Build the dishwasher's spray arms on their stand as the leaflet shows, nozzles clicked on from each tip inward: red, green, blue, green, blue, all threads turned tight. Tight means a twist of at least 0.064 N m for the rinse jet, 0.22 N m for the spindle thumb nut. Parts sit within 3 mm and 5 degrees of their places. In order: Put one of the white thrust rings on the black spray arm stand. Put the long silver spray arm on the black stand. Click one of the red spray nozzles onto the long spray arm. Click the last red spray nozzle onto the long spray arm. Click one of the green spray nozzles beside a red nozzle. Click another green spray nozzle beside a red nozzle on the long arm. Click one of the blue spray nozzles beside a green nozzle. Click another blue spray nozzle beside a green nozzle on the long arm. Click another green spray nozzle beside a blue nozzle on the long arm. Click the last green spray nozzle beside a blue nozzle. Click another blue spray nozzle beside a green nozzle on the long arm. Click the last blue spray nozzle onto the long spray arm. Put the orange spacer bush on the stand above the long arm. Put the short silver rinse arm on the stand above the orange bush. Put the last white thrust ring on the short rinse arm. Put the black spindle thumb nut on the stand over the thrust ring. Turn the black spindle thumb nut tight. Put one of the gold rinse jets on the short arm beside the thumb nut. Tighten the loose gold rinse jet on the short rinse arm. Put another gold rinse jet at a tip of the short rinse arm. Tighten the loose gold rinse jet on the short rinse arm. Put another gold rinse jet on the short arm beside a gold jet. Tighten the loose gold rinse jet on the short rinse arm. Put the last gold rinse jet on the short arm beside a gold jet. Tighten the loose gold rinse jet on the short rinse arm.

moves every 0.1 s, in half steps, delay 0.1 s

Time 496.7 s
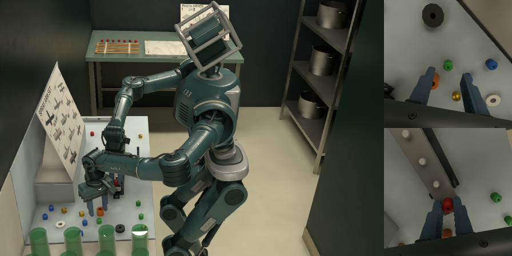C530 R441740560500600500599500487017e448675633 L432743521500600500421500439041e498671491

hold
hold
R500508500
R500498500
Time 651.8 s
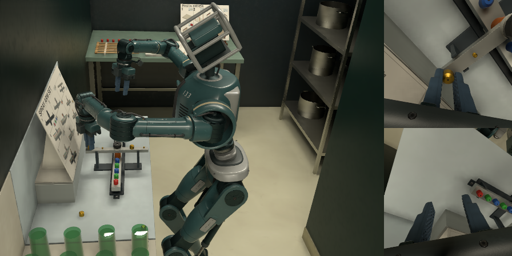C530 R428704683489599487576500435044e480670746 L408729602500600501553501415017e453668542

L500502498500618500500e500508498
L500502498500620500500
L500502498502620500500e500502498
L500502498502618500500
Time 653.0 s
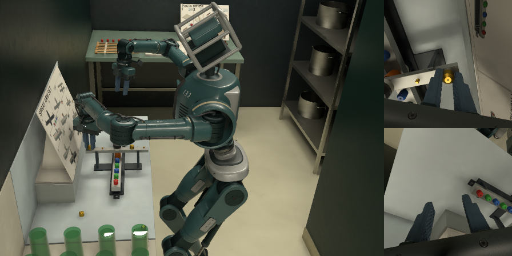C530 R428705683489599487576500435044e480669746 L408730602500600501415499552017e453672541

L498500498500570500500
hold
hold
hold
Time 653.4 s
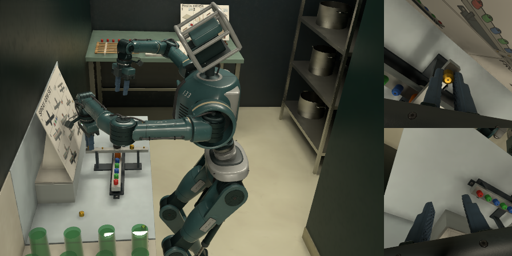C530 R428705683489599487576500435044e480670746 L408730602500600501444499583017e453672541

L498500498500450500510
L498500498498400500508e500494502
L500500500498382500500
L500500502500380500500
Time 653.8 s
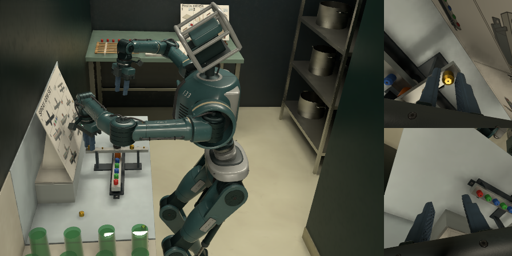C530 R428705683489599487576500435044e480670746 L408730601500600501412500548025e453671541

L500500500500380500500e500496498
L500500500498382500500
L500500502498382500500e499494504
L500500500500382498500
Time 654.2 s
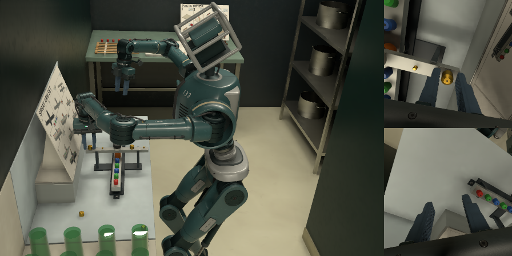C530 R428705683489599487576500435044e480669746 L408730602499600501408500462025e453670542

L500498500500382500500e500490502
L500500500500382500500
L500500500500382498500
L500500498500382498500e500494500
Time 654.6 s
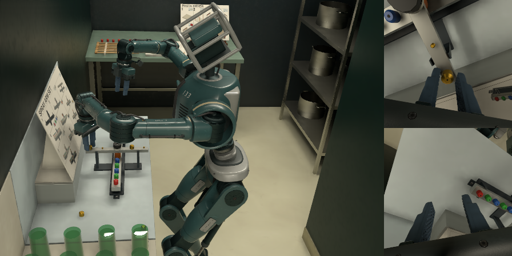C530 R428705683489599487576500435044e480670746 L408730602499600501472501404025e453670541

L500500500498380500500
L500500502498380500500
L500500500500382500500e500492502
L500500500500382500500
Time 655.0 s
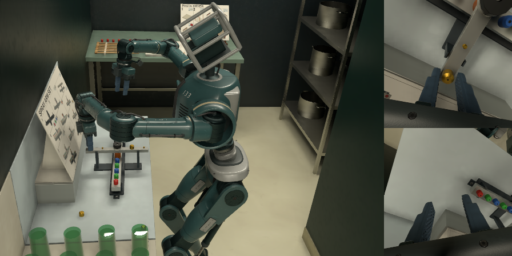C530 R428705683489599487576500435044e480670746 L408730602500600500557501418025e453668542

L500500500500382498500
L500500500500382498500e502490498
L500500500500382500500
L502500500498390500500
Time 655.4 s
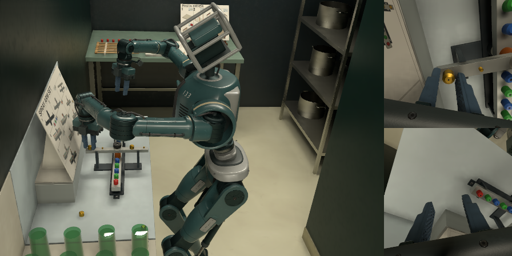C530 R428704683489599487576500435044e480670746 L407730601500600501600500493025e453666542

L500502500498432500500
L500500500500476500500
hold
L500500500500500500500
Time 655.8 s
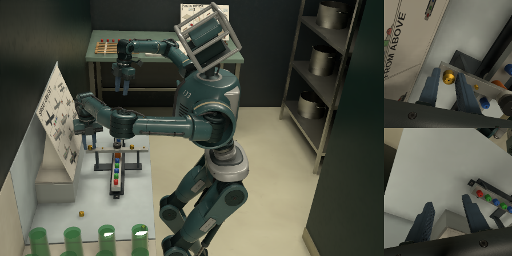C530 R428705683489599487576500435044e480670746 L408730602500600501594500534025e453666542

L498500500500508500488
L500500500500550500500e500498502
L500500500500594500500
L498500498502614502500
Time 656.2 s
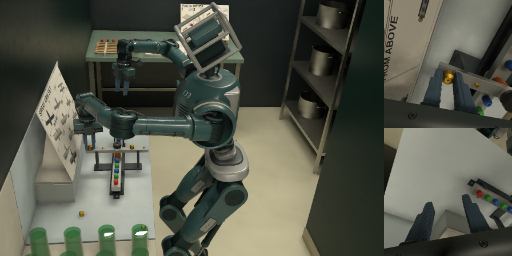C530 R428705683489599487576500435044e480670746 L408730602500600501600500509017e453666542

L498500498502618502500e501506494
L498500500500618500495
L498500500500618500500
L500500500502618502500e501504496
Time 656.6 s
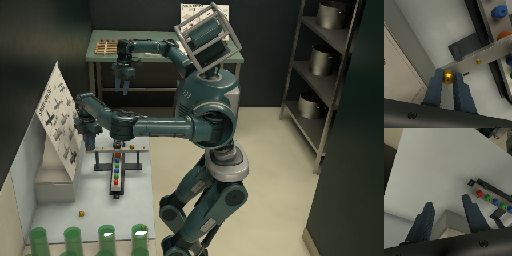C530 R428705683489599487576500435044e480670746 L408730602500600501570500429017e453669542

L500500498502618502500
L500500498500618500500
L500500498500618500500e500502500
L500500498500620500500
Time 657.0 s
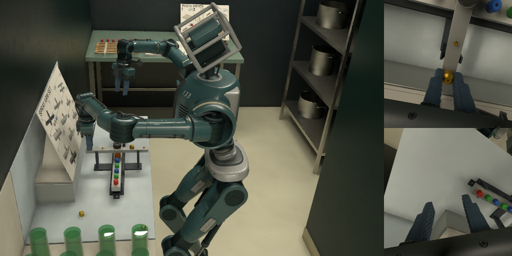C530 R428705683489599487576500435044e480670746 L408730602500600501489501401017e453669542

L500500498500620500500
L500500498500618500500e500502500
L498500498502618502500
L498500498502618502500
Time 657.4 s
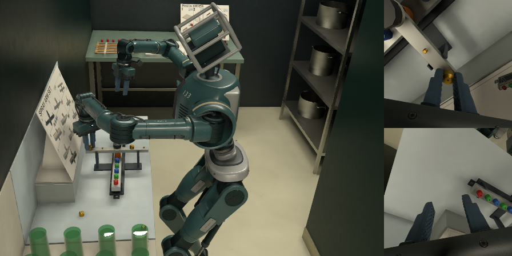C530 R428705683489599487576500435044e480670746 L408730602500600501415500447017e453670541

L498500498500618500500e500502502
L498500498500618500500
L498500498500618502500
L498500498500618502500e500502500
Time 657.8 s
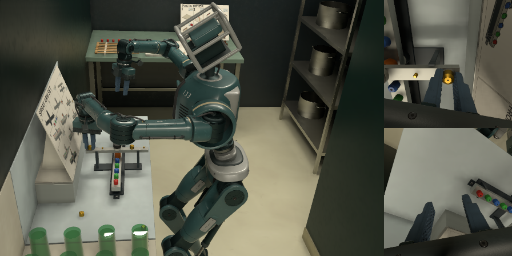C530 R428705683489599487576500435044e480670746 L408730602500600501405500532017e453672542

L498500498502610502500
L498500498502570502500
hold
hold
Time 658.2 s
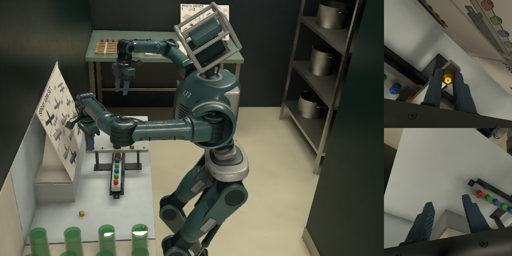C530 R428705683489599487576500435044e480670746 L408730602500600501444499583017e453672541

hold
L498500498498450500510
L498500498498400500508e500494502
L500500500500382500500
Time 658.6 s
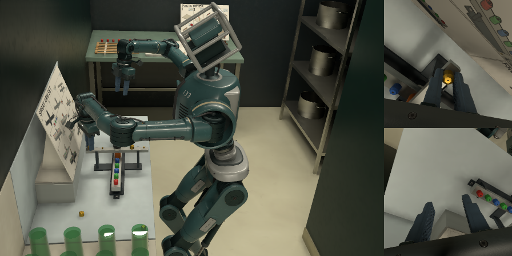C530 R428705683489599487576500435044e480669746 L408730601500600501425499566025e453672541

L500498502500382500500e500492502
L500500502500382498500
L500500500500382498500
L500500498498382500500e500492502
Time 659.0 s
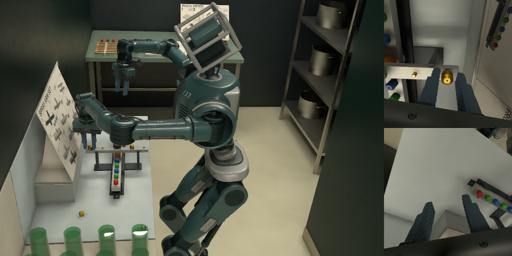C530 R428705683489599487576500435044e480670746 L407730602500600501401500483025e453671541

L500500500498382500500
L502498502500382500500
L502500500500380498500e500490502
L500500498500380498500
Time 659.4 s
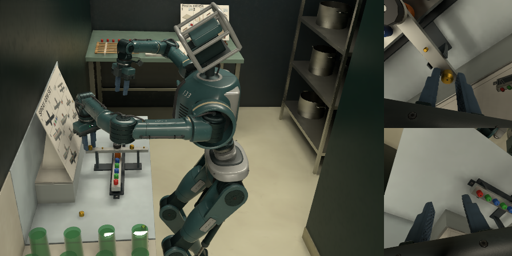C530 R428705683489599487576500435044e480670746 L408730602499600501451500413025e453669542

L498500500500382500500
L500500500500382500500
L500500500498382500500e499492504
L500500500498382498500
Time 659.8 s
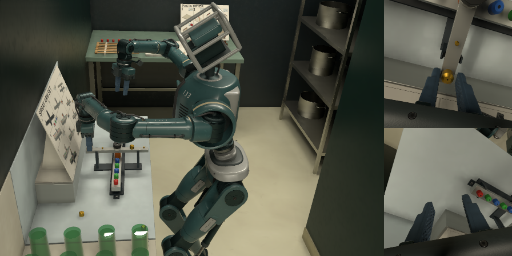C530 R428705683489599487576500435044e480670746 L408730601499600501537501407025e453668542

L500500502500382498500
L500502500500382500500e502490498
L500500498500382500500
L500498500500382500500
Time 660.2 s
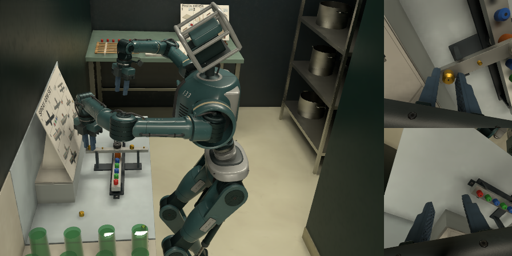C530 R428705683489599487576500435044e480670746 L407730601499600501596501471025e453667542

L500498500498390500500e502488502
L500500500498430500500
L500500500500474500500
hold
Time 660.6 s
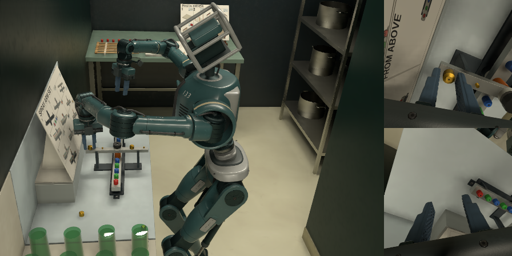C530 R428705683489599487576500435044e480670746 L408730601499600500594500534025e453665542

hold
L500500502500550500488
L500500502500600500500
L500500500502618500500e501506496
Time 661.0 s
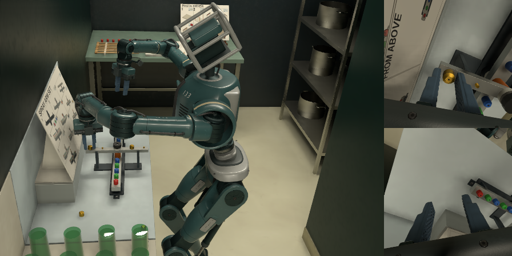C530 R428705683489599487576500435044e480670746 L408730602500600501600500510017e453667542

L498500500502618500500
L498500500500618502500
L498500498500618502495e500504498
L500500498502618500500
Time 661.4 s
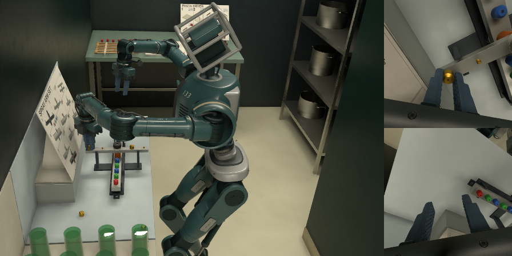C530 R428705683489599487576500435044e480670746 L408730602500600501570501429017e453668542

L500500498502618500500
L500500498500618500500e500504500
L500500498500618502500
L500500498502618502500
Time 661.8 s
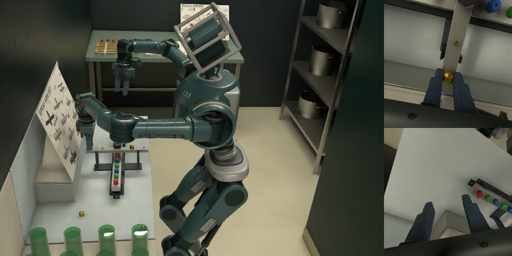C530 R428705683489599487576500435044e480670746 L408730602500600501489501401017e453669542

L500500498500620500500e500502500
L500500498500620500500
L500502498500618500500
L498500498500618500500e500500502
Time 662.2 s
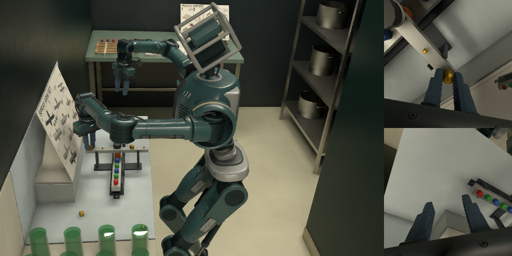C530 R428705683489599487576500435044e480670746 L408730602500600501415500447017e453671541

L498502498500618502500
L498502498502618502500
L498502498500618500500
L498502498500618502500e500500500
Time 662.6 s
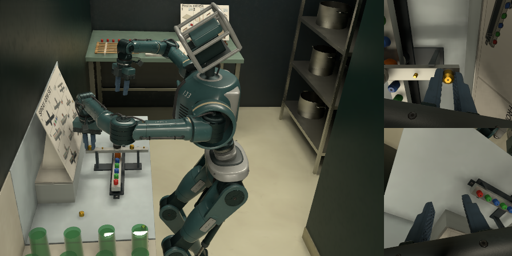C530 R428705683489599487576500435044e480670746 L408730602500600501405499532017e453672542

L498502498502610502500
L498500498500568500500
L498500498500524500500
hold
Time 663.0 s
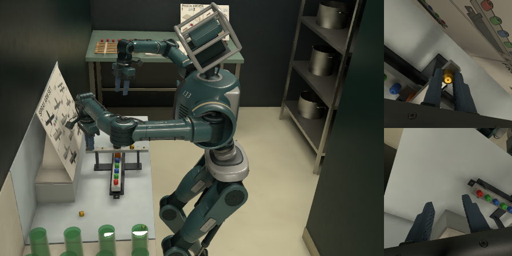C530 R428705683489599487576500435044e480670746 L408730602500600501443499582017e453672541

hold
L498500498498454500510
L498500498498408500508e500492502
Re502494500 L500502502500390500500
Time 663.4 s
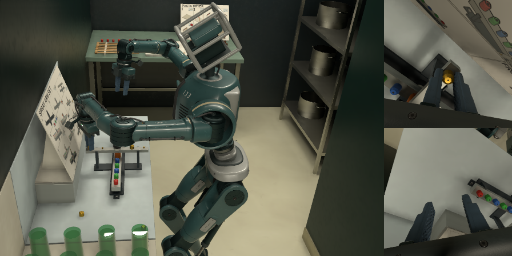C530 R428705683489599487576500435044e480670746 L407730601500600501426500568026e453672541

L502500502500390500500
L500500500498392500500
L500500500498392500500
L500500500500390500500e500494500
